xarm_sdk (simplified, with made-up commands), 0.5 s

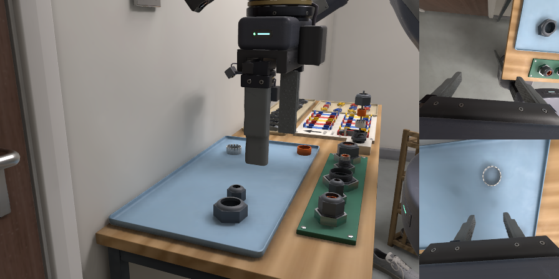R 521 -145 904, -1 1 -100, 0 -100 -1, 56. L 341 413 1051, 0 0 -100, 0 -100 0, 110. Base. Camera 240 806 1164, 39 -88 -28, -91 -41 -1
right.set_servo_cartesian([521.1, -144.6, 904.0, -179.6, 0.5, 0.0])
right.set_gripper_position(436)
left.set_servo_cartesian([340.7, 412.7, 1050.6, 179.9, 0.0, -0.2])
left.set_gripper_position(849)
base.move(0.0, 0.0, 0.0)

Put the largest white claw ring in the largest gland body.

right.set_servo_cartesian([597.0, -157.9, 882.2, -179.7, 0.1, 0.0])
left.set_servo_cartesian([341.0, 412.7, 1050.4, 179.8, 0.0, -0.2])
base.move(0.2, 0.0, 0.0)
